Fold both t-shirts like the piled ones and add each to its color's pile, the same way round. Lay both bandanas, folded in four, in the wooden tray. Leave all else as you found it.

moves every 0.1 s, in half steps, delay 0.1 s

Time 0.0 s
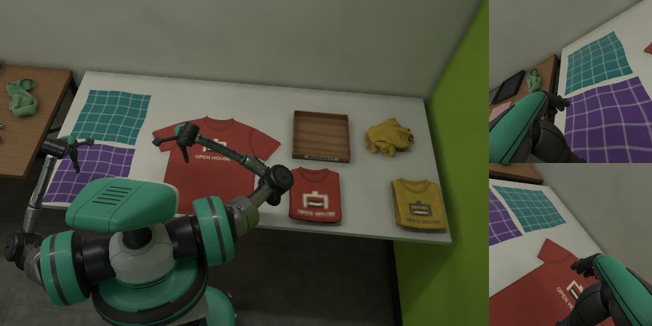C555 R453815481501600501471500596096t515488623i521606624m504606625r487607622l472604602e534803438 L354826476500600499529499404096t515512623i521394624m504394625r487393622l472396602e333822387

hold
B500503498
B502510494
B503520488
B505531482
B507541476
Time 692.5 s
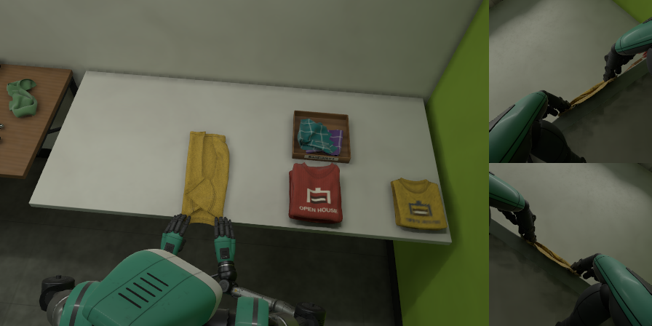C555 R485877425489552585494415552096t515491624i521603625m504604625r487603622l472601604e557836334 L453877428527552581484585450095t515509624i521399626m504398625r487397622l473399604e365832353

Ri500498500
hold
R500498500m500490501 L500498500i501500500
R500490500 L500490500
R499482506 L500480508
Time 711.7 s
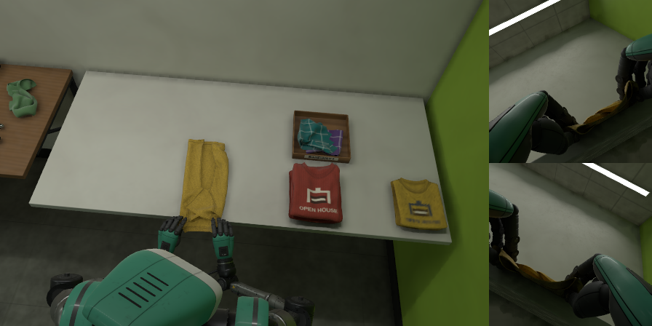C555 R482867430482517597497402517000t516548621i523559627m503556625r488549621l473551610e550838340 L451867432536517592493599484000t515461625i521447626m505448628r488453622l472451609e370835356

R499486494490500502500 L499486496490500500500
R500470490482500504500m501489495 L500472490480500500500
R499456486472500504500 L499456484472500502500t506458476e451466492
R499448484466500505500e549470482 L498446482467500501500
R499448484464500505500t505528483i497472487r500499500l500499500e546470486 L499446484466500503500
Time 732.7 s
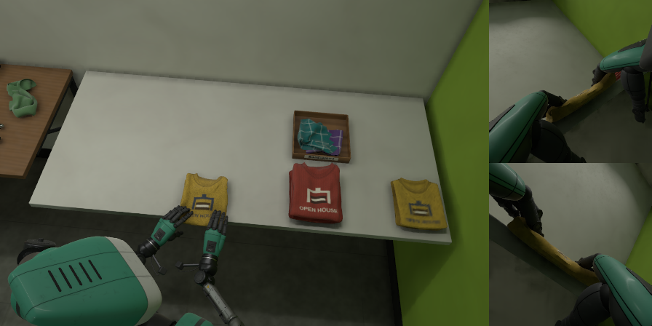C555 R480876432515553584509415552096t515491624i521604625m504605625r488604622l472602604e513842313 L452876435557552563465585461096t515509624i521397625m504396625r488396621l472398604e342832384

Rm500495501 Lr500502501
Ri500495502 Li500502500m500503500
Ri500495502m500495501
Rm500495501 Lr500503500
Ri500495501 Li500501500m500503501
Rm500494500
hold
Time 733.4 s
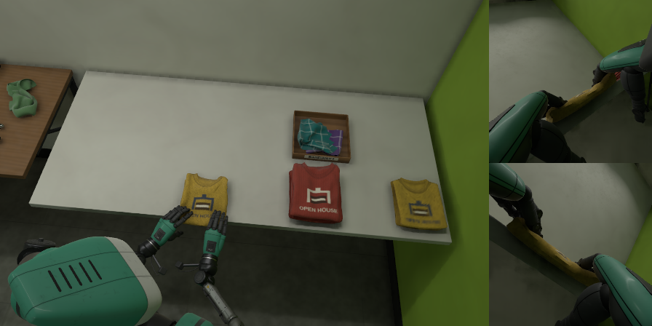C555 R480876432515552584509415552096t515491624i521603625m504604625r488603621l472602604e513842313 L452876435557552563465585462096t515509624i521398625m504397625r488397621l472398604e342832384

Ri500495502 Li500500499
Li500499499
R500506498i500494502 L500506500i500498498
R499506494 L500506498i500498498
R500506490m500494501 L499506494i500497498
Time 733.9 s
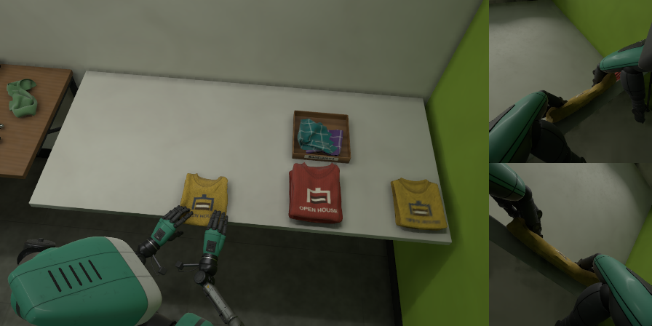C555 R480876432515552584509415552096t515491624i521603625m504603625r488603621l472602604e513842313 L452876435557552563465585462096t515509624i521398625m504397625r488397621l472398604e342832384

R500506488 L498506490i500496498m501503500
R499506486 L499506486i501496498r500501501
R499506484 L499506486i501496498
R499508484 L500506488i501496497
R499508486 L498504490i500495497
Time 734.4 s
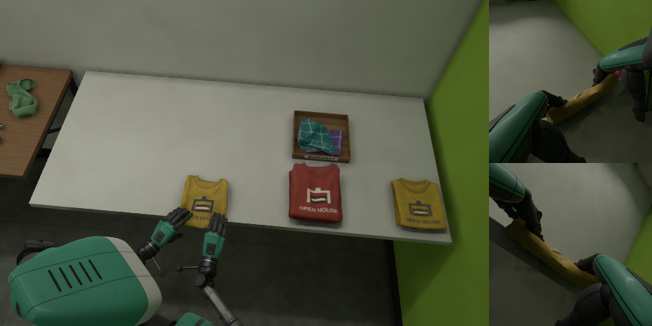C555 R480876429515552584509415552096t515491624i521602625m504603625r488603621l472602604e514842310 L452876433557552563465585461096t515509624i521396625m504397625r487397622l472398604e341832383

R500508490 L498504492i500498498m500504500
R500506492 L499504494i500503502m500505501
Li500505503r500503500
hold
Li500503501
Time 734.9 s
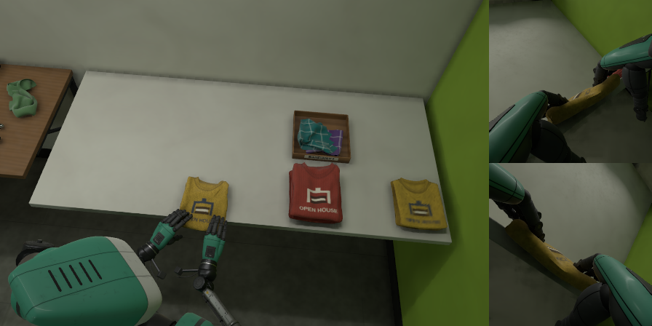C555 R480876427515552584509415552096t515491624i521602625m504603625r488603621l472602604e514842309 L451876431557553563464585461096t515509624i521394624m504396625r487397622l472398604e341833383

Li500503501m500505501
Rt500503500i500498500m500496500r500497500l500499501 L500504498t500498500m500505500r500503500l500501501
R500500498t500508500i500501499m500499500r500492500l500495503 L500498498t500492500i500507500m500508500r500508500l500505503
R500492498t500510500l500494503 L500490498t500488500i500511500m500512500r500513500l500509504
R502480500502500500500t500508501i500496501m500496500r500497500l500497501 L500478500502500498500t500495500i500512500m500499500r500506500l500509504
R503468504508500498500t500501500i500502499m500498500r500498500l500499500 L500470500505500495500t500495500i500506500r500506500l500504502e494490509
R503466505516500497500t500503500i500498499m500494500r500494500l500496502 L500468502512500489500t500496500m500502500r500505500l500501500
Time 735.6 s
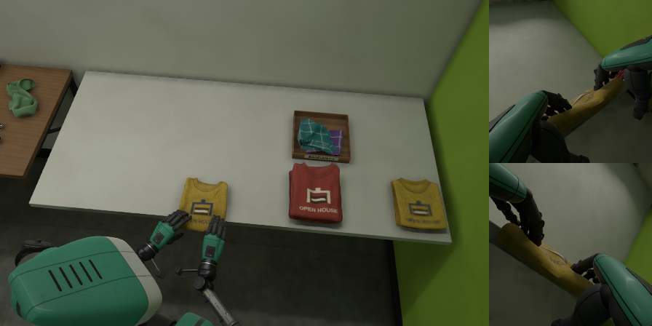C555 R480874426515552584509415552084t515501624i521599626m504601625r488596621l473595607e515841308 L451874431557552563465585462078t515498624i521406625m504404625r487406621l472408608e340832383

R503472505526500497500i500495498m500490500 L503474504519500484500t500486500i500505501m500508500
R503484505530500496500i500493499m500495500 L503486504522500479500t500499500i500502500m500503500r500501500l500499500
R503492505531500493500i500498499m500495500r500498500 L505492503522500479500m500504500
R504496507529500494500t500502500i500499500m500499500r500498500 L505496503520500479500m500505500
R501498506525500495500t500516500i500492501m500495500r500499500 L505498503519500482500l500498499
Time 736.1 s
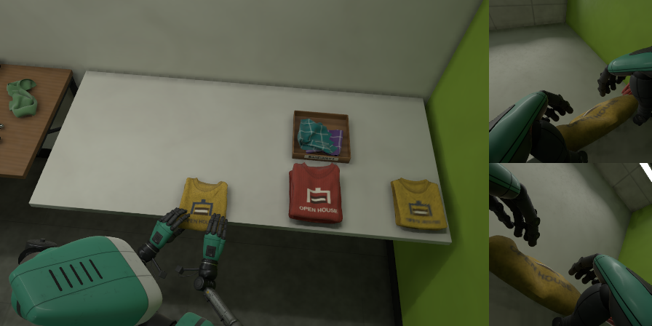C555 R481868428517534593506406533074t515504624i521592625m504593625r488590621l473591609e514842311 L452868432563533570477594475070t515493625i521411625m504405625r487410621l473411609e343834384

R503500505520500496500t500501500i500499500m500499500 L502500502516500487500
R500502502514500497500t500496500i500499500m500499500 L500502500511500492500
R500500502508500498500 L500502500505500495500
hold
hold
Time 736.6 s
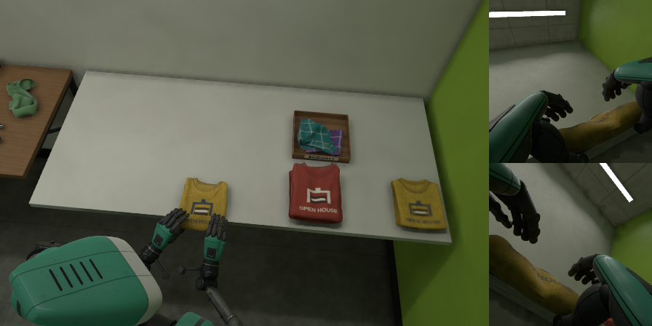C555 R481867430517518597503402518069t515506625i521589626m504590625r488589621l473591609e510843316 L453867432566518573488598487070t515495624i521411625m504410625r487410621l473412610e348837383

hold
Ri500499500m500498500r500498500l500497501 Lt500498500i500502500m500502500r500502500l499499500
Rt500506500i500493500m500493500r500492500l500492501 Lt500493500i500508500m500507500r500508500l499504500
Rt500510500i500489500m500488500r500488500l500487500 Lt500488500i500513500m500512500r500513500l499509500
Rt500510500i500489500m500488500r500488500l500490500 Lt500488500i500512500m500512500r500512500l500509499
Rt500510500i500490500m500490500r500495500l500497499 Lt500494500i500502500m500507500r500505500l500504499
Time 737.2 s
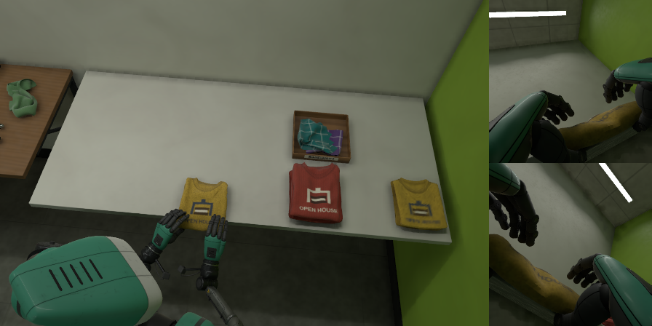C555 R481867430518518597503402518054t515512625i521581626m504580625r488580621l473579609e510843316 L453867432566518573488598487051t515487624i521421625m504420625r487420621l473420610e348837383

Rt500508500i500495500m500495500r500495500l500497500 Lt500493499i500504499m500502499r500505500l500504500
Rt500503500i500496500m500497500 Lt500501500i500501500m500501500r500501500l500501500
Rm500499500r500496500l500496500 Lt500497500i500504500m500503500r500503500l500503500
Rt500507498i500494499m500497499r500493500l500493500 Lt501488498i500505500m500504500r500504500l500504500
Rt500502500i500499500m499500500r500499500l500499500 Lt502472492i499514497m500508498
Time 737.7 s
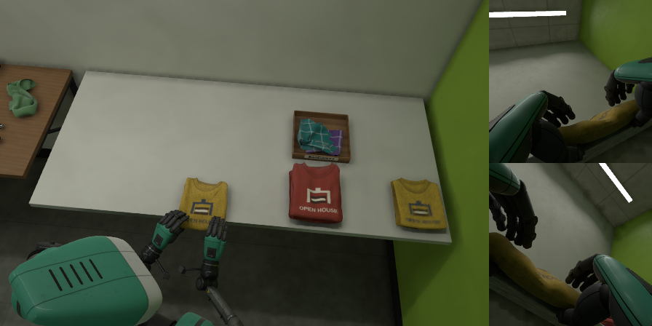C555 R481867430518518597503402518039t515519625i521572626m504573625r488572621l473574609e510843316 L453867432566518573488598487039t515480624i521426625m504426625r488426621l473425609e348837383

Rt500501500i500501500r500502500l500502500 Lt503467489i499517496m500510498r500505500l500504500
Lt501482495i500511498r500505500l500505500
Lt500499501i500504500m500504500r500506500l500506500
Rm501500500 Lt499505503i500503501r500506500l500506500
Lt499506503i500502501m500502501r500506500l500505500
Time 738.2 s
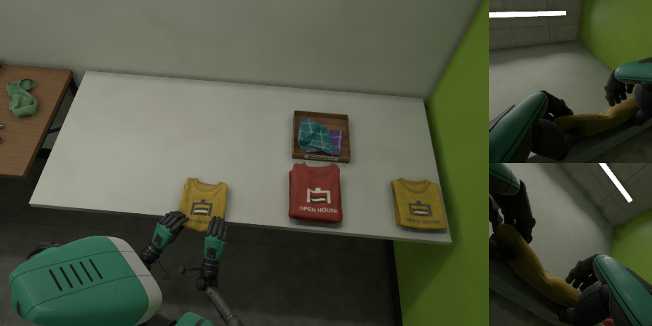C555 R481867430518518597503402518036t515521624i521572625m503573625r488573621l473575609e510843316 L453867432566518573488598487007t517458620i521437624m504435624r487434621l472433609e348837383

Lt499506502i500501500r500505500l500504500
Lt499504502r500504500l500503500
Lt499503501l500503500
Lt499503501i500499500
Lr500502500
Li500499501
Lt500501501
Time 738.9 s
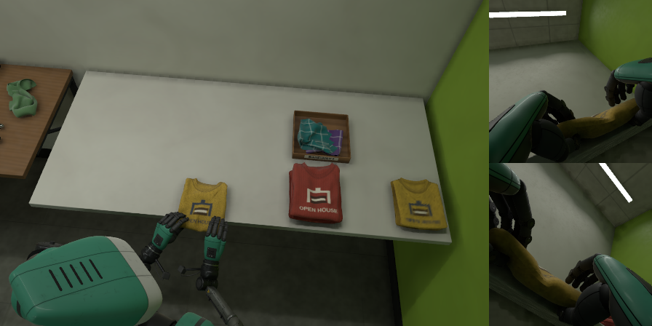C555 R481867430518518597503402518036t515521624i521572625m504573625r488573621l473575609e510843316 L453867432566518573488598487015t515467624i521437625m504437625r487441622l472439609e348837383

Lt500501500
Rt500502500i500498500m500499500r500499500l500498500 Lt500499500i500501500m500501501l500501500
Rt500505500i500495500m500495500r500495500l500495500 Lt501487496i500507498m500504499
Lt503474490i500514495m500508497
Rt500505500i500495500m500495500r500495500l500495500 Lt505465482i499520492m500511495r500502500l500501500
Rt500504500i500495500m500495500r500495500l500495500
Rt500504500i500495500m500495500r500495500l500495500 Lr500503499l500501500
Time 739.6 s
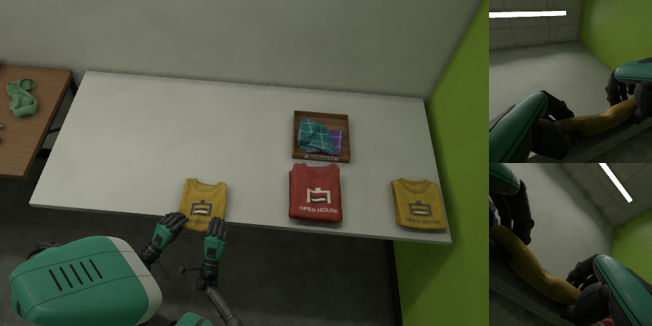C555 R481867430518518597503402518026t515526624i521567625m504568625r488568621l473569609e510843316 L453867432566518573488598487004t515460622i521440624m504440624r487441622l472441609e348837383

Rt500504500i500495500m500495500r500495500l500495500 Li500519492m501510496r500503499l500501500
Rt500504500i500494500m500495500r500495500l500495500 Lt505471484i500520492r500504499l500502500
Rt500505500i500494500m500495500r500495500l500495500 Lm501511496
Rt500505500i500494500m500495500r500495500l500495500 Lt504470483
Rt500506500i500493500m500494500r500495500l500495500 Li498521492r501504499l501501500
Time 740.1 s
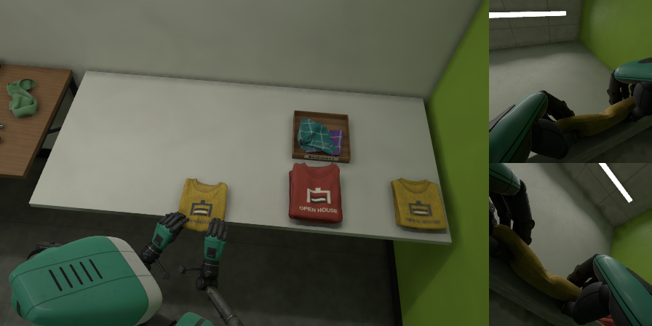C555 R481867430518518597503402518014t515531625i521560626m504560626r488560622l472561609e510843316 L453867432566518573488598487003t516459622i522440625m504441624r487442622l472443609e348837383

Rt499507499i500492499m500494499r500495500l500495500
Rt499507499i500491498m500493499r500495500l500495500 Lt504469483m501511496
Rt499505499i500494498m500493499r500495500l500495500 Lm501512495r500504499l500501500
Rt500504499i500496499m500493499r500494500l500495500 L500500500500500500500t503467482i495521491r501507497
Rt500510498i499493498m500496498r500494500l500496500 Ll500502500
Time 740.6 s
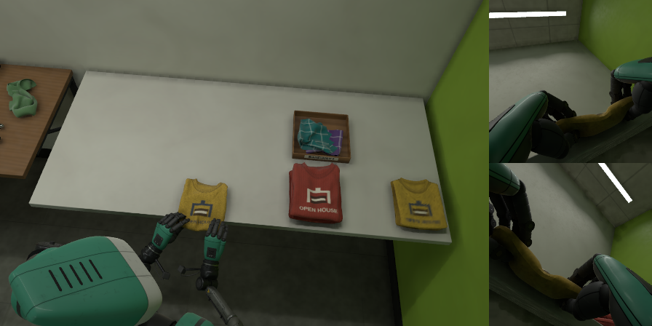C555 R481867430518517597503402517008t515533626i521555627m504555627r487553622l472553609e510843316 L453867432566518573488598487003t518459622i525441625m505442625r487443623l473444609e348837383

R500502500500500500500t502526491i498484495m500492496 Lr501507497
Rt504539481i498477489m501488493 Lm500512495
Rt505544476i498473487m501485492
Ri498473487
Lt503466481
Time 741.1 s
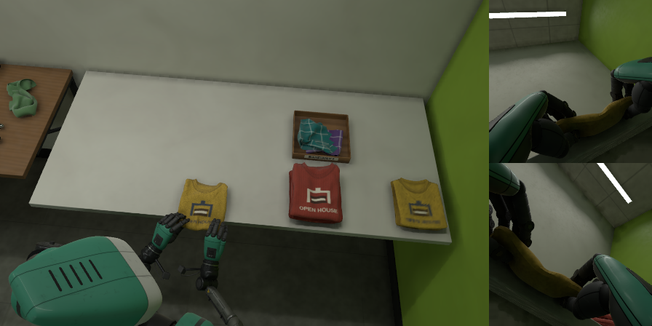C555 R481867429518517597503401517004t516536625i521555627m504555627r487549623l472549609e510843316 L453867432566517573488598487003t518459623i525441625m505442625r487444622l473446609e348837383

Li495522490
hold
hold
hold
hold
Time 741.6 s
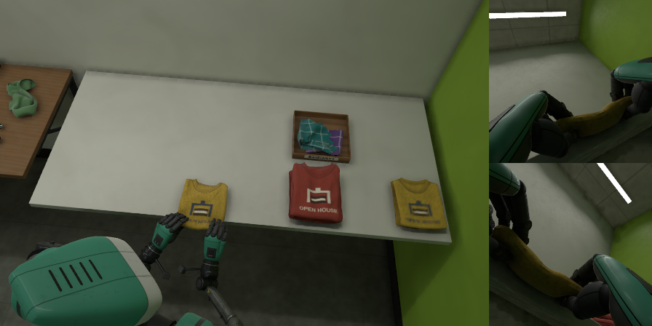C555 R481866429518517597503401517004t516536625i522555627m502555627r487549623l472549609e510843316 L453867432566517573488598487002t516459622i519440625m505442625r487444622l473446609e348837384

R502492502492500502500 L500490502494500499500
R502478502486500503500 L500474502486500501500
R501456504478500503500 L501454504478500503500
R499440504474500503500e535482474 L499440506474500503500
R500434510472500504500e533480481 L500434510474500501500
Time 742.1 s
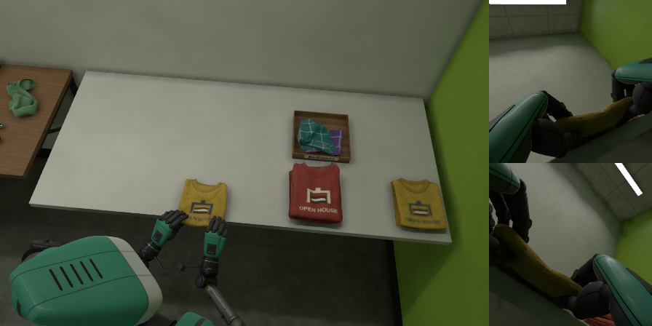C555 R481861430518528594504404527003t516536625i522555627m502554627r487549623l472549609e514842313 L453861433566526570487596476002t516459622i519440625m505442625r487447621l473446609e345835384

R502436518472500504500e525484493 L502436518474500501500
R503438524474500503500e517486503 L503438524476500501500
R501438526476500503500e515486513 L501438526476500503500
R502438528478500503500 L501438526478500503500
R501442526478498503500 L501440526480500502500
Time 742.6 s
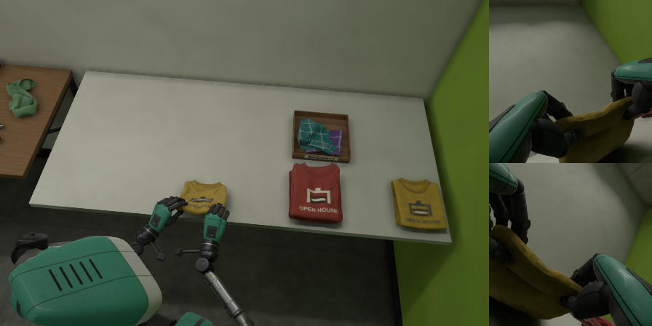C555 R482846435517549586507413548003t516536625i522554627m502554626r487548623l472549609e520837312 L453846438565543563485588455002t516459622i519440625m505442625r488447621l473446609e337827386

R502440528480498502500 L502440528482500502500
R502440528482500502500 L502442528482500502500
R500442531482500502500e516464548 L502442530482500502500e497466525
R500442531484498501500 L503442532484500501500e499464527
R502442530484498501500 L503444532486500501500e501466526
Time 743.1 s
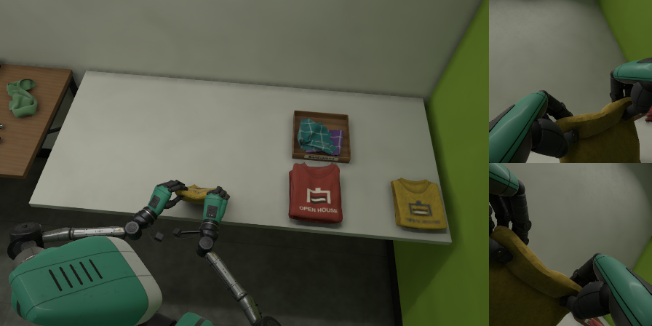C555 R482832442516562577507422562003t516536625i522554627m502554626r487548623l472549609e523831321 L454831445565553555484580442002t516459622i519441625m505442625r488447621l473446609e335820391

R502444530486500501500 L502444530486500501500
R502444530486500501500 L502444530486500501500
R501444533488500502500 L503442532488500500500
R503444532488500502500 L503444532490500500500
R501444533490500502500 L503444532490500502500
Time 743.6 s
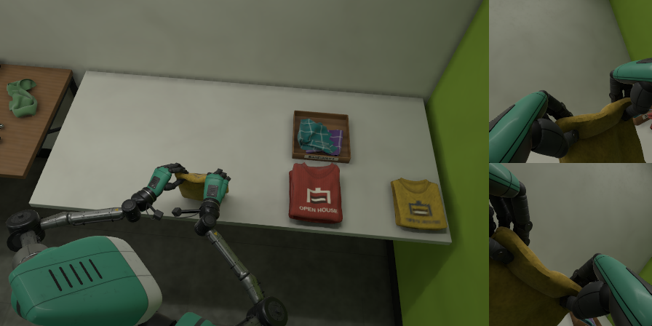C555 R483818450515571569508430570003t516536625i522554627m502554626r487548623l472549609e525822333 L455818453564560548483572433002t516459622i519441625m505442625r488447621l473446609e336812397

R503442532490500500500 L503446534490500502500
R501444533490500500500e494454542 L501446535490500502500
R503444532492500502500e494454540 L503446534492500500500
R503446532492500502500 L503446532492500500500
R502452530494498501500 L502452530
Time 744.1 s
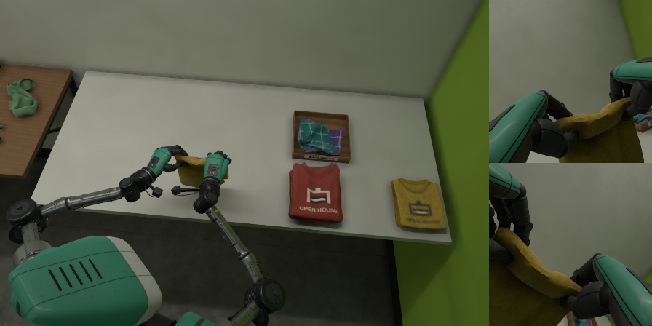C555 R484804459515576563509436576003t516536625i522554627m502554626r487548623l472549609e523811344 L456804462564564543482566427002t516459622i519441625m505442625r488447621l473446609e338805403

R501456526496498501500 L501456526496498501500e512474516
R500468520496500501500 L502468520
R501476514 L501476514498500500500
hold
L498494502
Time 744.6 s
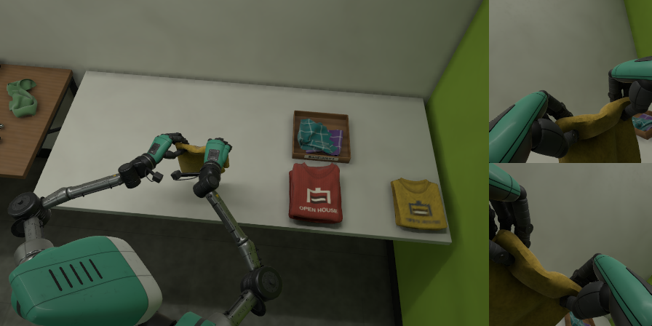C555 R484796465514579560509439578003t517536625i522554627m502554626r487548623l472549609e520804351 L456796467563566541482564425002t516459622i519441625m505442625r488447621l473446609e341800406

hold
hold
hold
hold
hold
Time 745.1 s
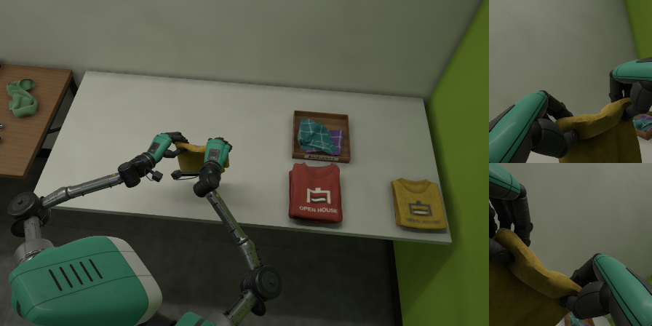C555 R484796465514579560509438578003t516536625i522554627m502554626r487548623l472549609e520804351 L456796467563565541482564425002t516459622i519441625m505442625r488447621l473446609e341800406

hold
hold
hold
R500498500
hold
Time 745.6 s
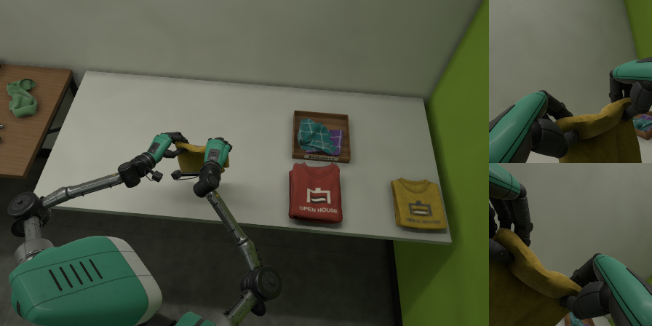C555 R484796465514579560509438578003t516536625i522554627m502554626r487548623l472549609e520804351 L456796467563565541482564425002t516459622i519441625m505442625r488447621l473446609e341800406

hold
hold
hold
hold
hold
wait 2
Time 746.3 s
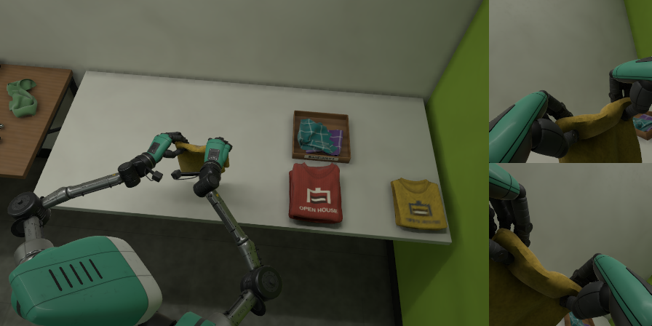C555 R484796465514579560509438578003t516536625i522554627m502554626r487548623l472549609e520804351 L456796467563565541482564425002t516459622i519441625m505442625r488447621l473446609e341800406

hold
hold
hold
hold
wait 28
B503497499
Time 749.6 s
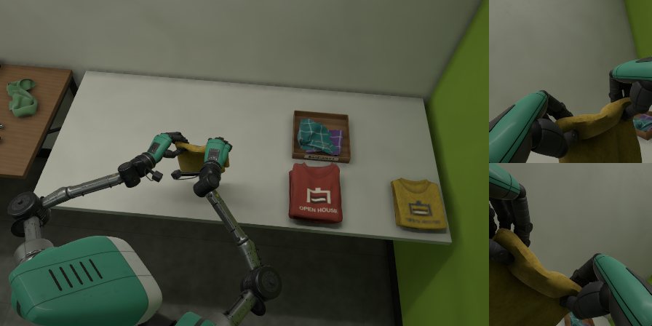C555 R484796465514579560509438578003t516536625i522554627m502554626r487548623l472549609e520804351 L456796467563565541482564425002t516459622i519441625m505442625r488447621l473446609e341800406

B507492498
B512486497
B515482497
B519478496
B523474495
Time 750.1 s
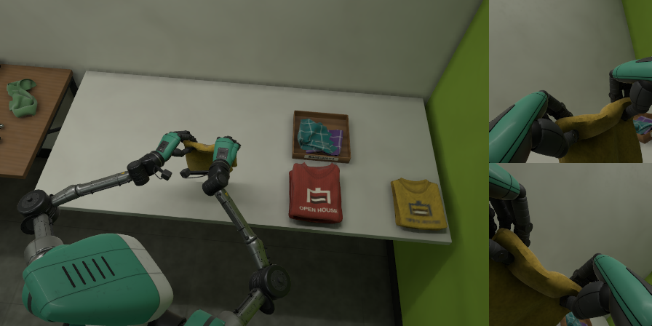C555 R493796466515579560510438578003t516536625i522554627m502554626r487548623l472549609e526804352 L465796469564565541482564425002t516459622i519441625m505442625r488447621l473446609e348800409

B527469494
B530466493
B533462492
B535459492
B537456492
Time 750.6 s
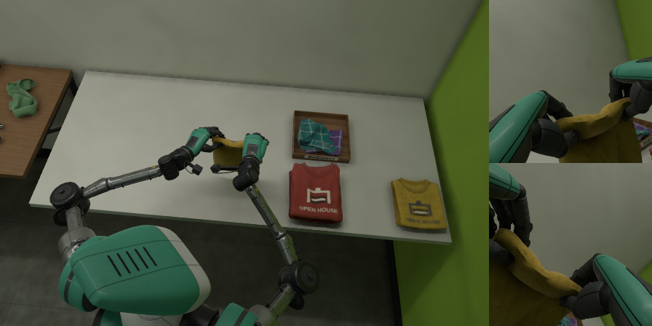C555 R518796471516579560511438578003t516536625i522554627m502554626r487548623l472549609e547804355 L490796474565565539480564426002t516459622i519441625m505442625r488447621l473446609e370800416

B539455491
B541453491
B542452490
B542451490
B542451490
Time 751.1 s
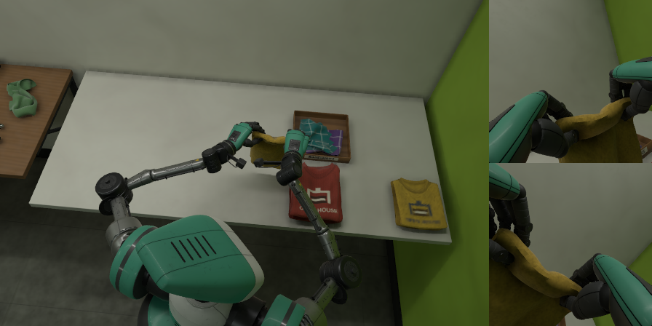C555 R554796475518579559514438578003t516536625i522554627m502554626r487548623l472549609e578804359 L526796480566565537478564427002t516459622i519441625m505442625r488447621l473446609e403800425

B542451491
B542452491
B540453491
B539455491
B537457491
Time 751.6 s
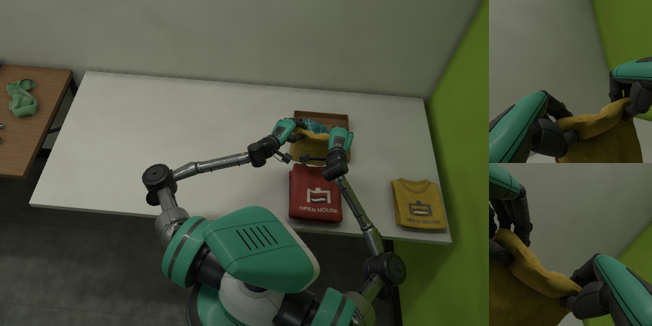C555 R590796479520579558517439577003t516536625i522554627m502554626r487548623l472549609e611804362 L563796485567566535475564427002t516459622i519441625m505442625r488447621l473446609e439800434

B535460492
B532463493
B529467493
B525470494
B522474495
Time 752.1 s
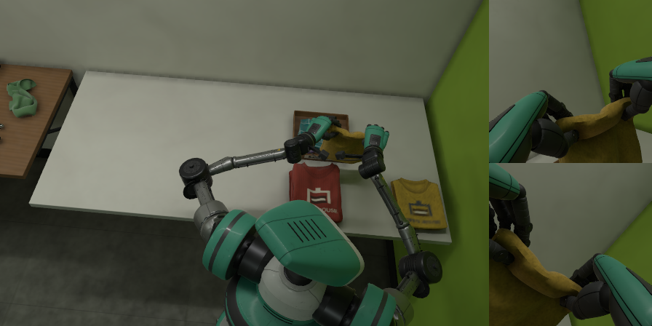C555 R620796481521579558519439577003t516536625i522554627m502554626r487548623l472549609e638804364 L592796487568566533473564428002t516459622i519441625m505442625r488447621l473446609e467800440

B519478496
B515483496
B511488497
B506493499
hold
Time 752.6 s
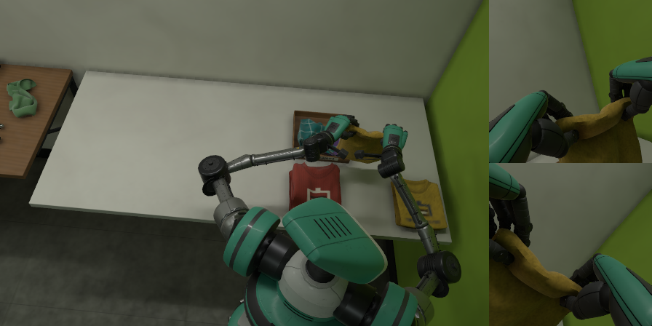C555 R634796482522579558520438576003t516536625i522554627m502554626r487548623l472549609e652804364 L606796488568566532472564428002t516459622i519441625m505442625r488447621l473446609e482800443

hold
hold
hold
hold
hold
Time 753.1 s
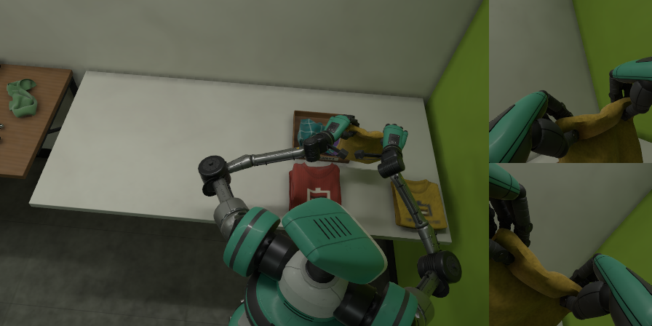C555 R633796482522579558519438576003t516536625i522554627m502554626r487548623l472549609e653804364 L606796488568565532472564428002t516459622i519441625m505442625r488447621l473446609e483800443

hold
hold
hold
hold
hold
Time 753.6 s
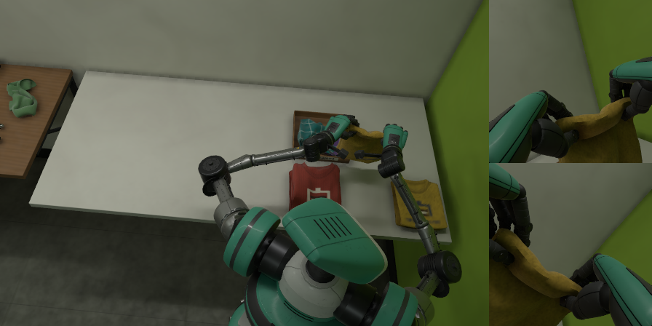C555 R633796482522579558519438576003t516536625i522554627m502554626r487548623l472549609e653804364 L606796488568565532472564428002t516459622i519441625m505442625r488447621l473446609e483800443

hold
hold
R512498498500498500500 L511498496500498500500
R528498496500496500500 L527498492500496500500
R548500494500494500500 L547500488500494500500
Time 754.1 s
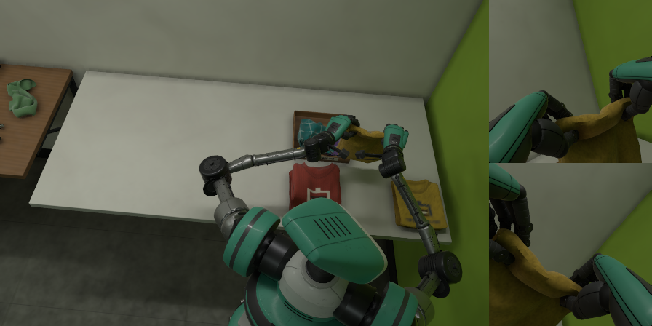C555 R634796482522579558519438577003t516536625i522554627m502554626r487548623l472549609e653804364 L607796488568565533473564428002t516459622i519441625m505442625r488447621l473446609e484800444

R560502494500492502500 L559502488500492500500
R566502492500492502500 L564502485500492500500
R565502490500492500500 L562502485500492500500
R563500491500492500500 L562502483500492500500e571508506
R563502491500494500500 L562502485500492500500e570504504
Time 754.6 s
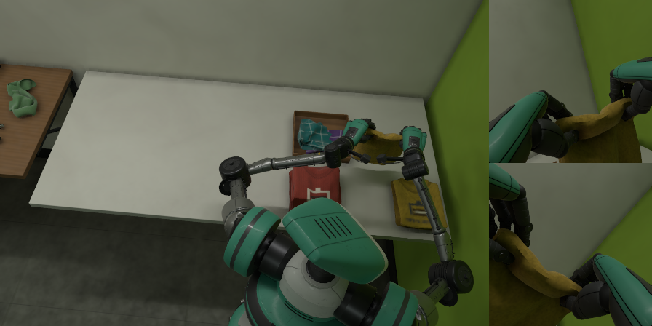C555 R650797480518579559514439578003t516536625i522554627m502554626r487548623l472549609e659803357 L622797485566566537477564426002t516459622i519441625m505442625r488447621l473446609e500805446

R565502490502494500500e522486471 L562502485500494500500e571504499
R565506488502494500500e521486471 L562506485500494500500e569506496
R563506489e517486476 L562506483500494500500
R561506489500496502500 L562508483
R561506489 L562506485
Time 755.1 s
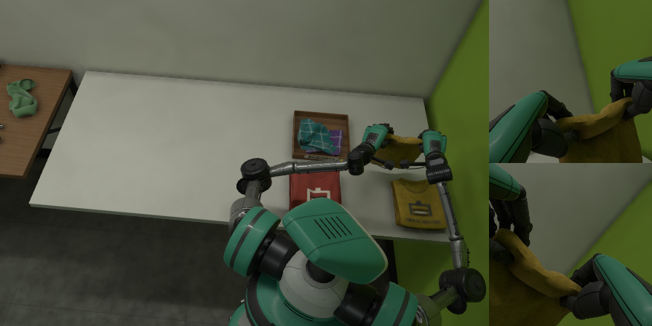C555 R666798478515578560510438578003t516536625i522554627m502554626r487548623l472549609e664800350 L638798481564566540481564425002t516459622i519441625m505442625r488447621l473446609e518806446

R563508489500498500500 L560510485500498500500
R561512489 L560510485
R563514489 L560514485
R559520488 L558520486e553498481
R552526487 L554528485e547498480
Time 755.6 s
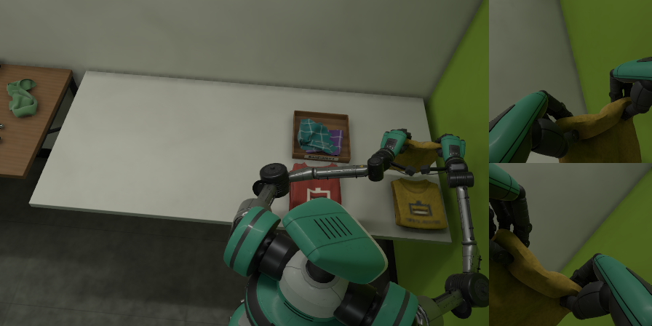C555 R682801475514579560509438578003t516536625i522554627m502554626r487548623l472549609e666798346 L653801478563566541482564425002t516459622i519441625m505442625r488447621l473446609e534806441

R547530488 L547528488
R539528490 L539528490
R529522492 L529524492
R519516494 L519516494
R509506496 L508506498
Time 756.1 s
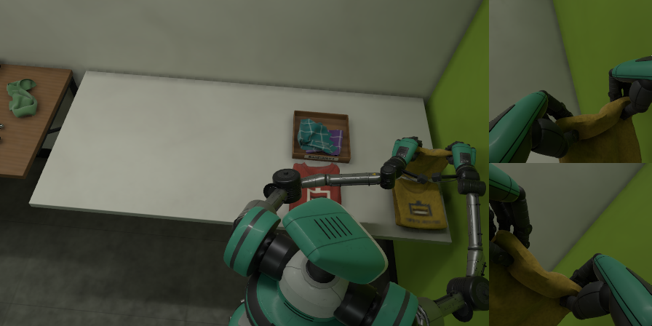C555 R692808472514579560509438578003t516536625i522554627m502554626r487548623l472549609e667799344 L664808475563566541482564425002t516459622i519441625m505442625r488447621l473446609e544806436

hold
R500498500
hold
R500498500500498500500
hold
hold
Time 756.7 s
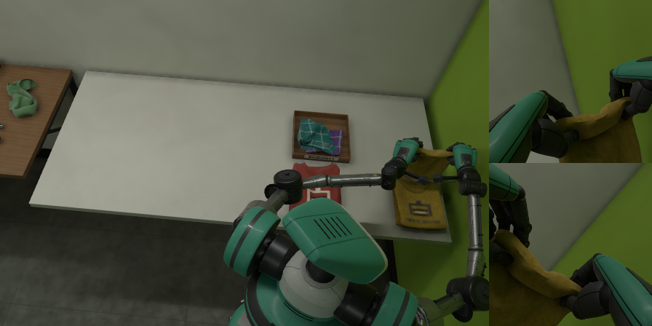C555 R693809472514579560509438578003t516536625i522554627m502554626r487548623l472549609e667799344 L664809475563566541482564425002t516459622i519441625m505442625r488447621l473446609e545807436

L500498498
hold
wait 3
R498508500 L500508500
R498518500 L500518500
R500530500 L500530500
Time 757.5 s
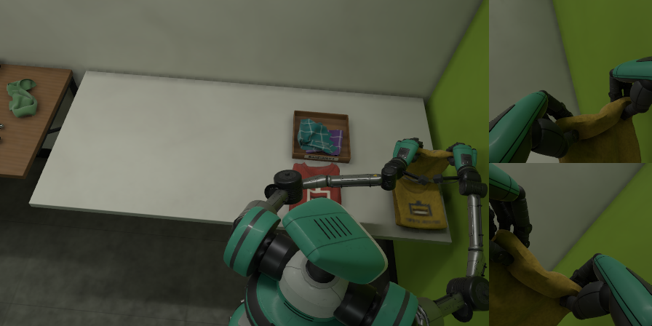C555 R693810472514579560509438578003t516536625i522554627m502554626r487548623l472549609e667799344 L665810475563566541482564425002t516459622i519441625m505442625r488447621l473446609e545807436

R500536498 L500536498
R498540492502500500500 L498540492502498500500
R499536484504500499500 L497536486504498499500e497516495
R499528474508500498500 L497530474506500499500e495514497
R499522464510502500500 L497522466510500498500
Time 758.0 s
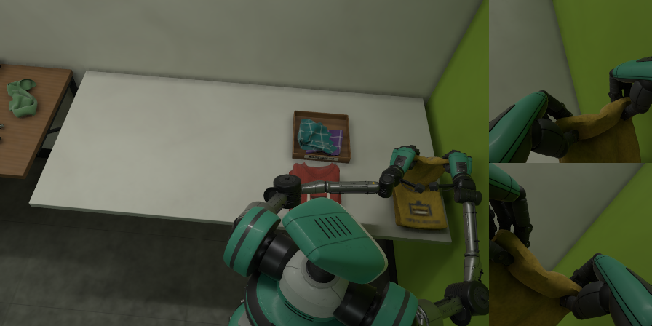C555 R693819470514577562508437577003t516536625i522554627m502554626r487548623l472549609e667803341 L664819473563565543483565426002t516459622i519441625m505442625r488447621l473446609e544811434

R498518460510502500500 L497516458510500500500
R497516458510500500500 L495514458510500500500
R496514460512500500500 L496514460512500500500
R498516460512500500500 L496518462512500498500
R496520460510500500500 L498518460510500498500
